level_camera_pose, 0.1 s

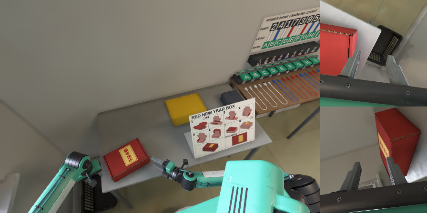R -80 937 365, -83 16 54, 9 98 -15, 50. L -379 896 272, -1 100 -1, -86 -1 -51, 51. Base. Camera 1872, -4 78 62, 100 5 0
R480734341417516554509598485050 L405724318499600499414499449051 B500500500

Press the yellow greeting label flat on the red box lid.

done
